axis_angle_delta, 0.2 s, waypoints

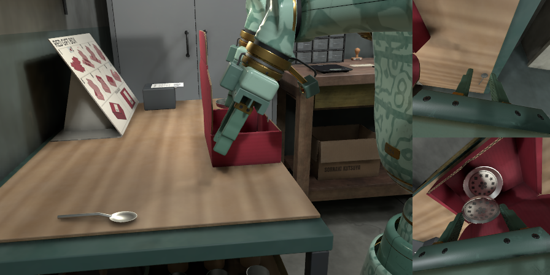R 517 -70 986, 33 -12 -94, 31 95 -1, 78. L 576 224 983, 48 -4 -88, 9 100 0, 35. Base. Camera 628 738 1163, -5 -95 -32, -100 7 -4

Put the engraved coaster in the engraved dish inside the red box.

right position: 0.3 1.2 -3.8; rotation: 0.01 -0.49 -0.87 0.6; gripper: 6.8
left position: 0.0 0.0 0.0
base: 0.0 0.0 0.0
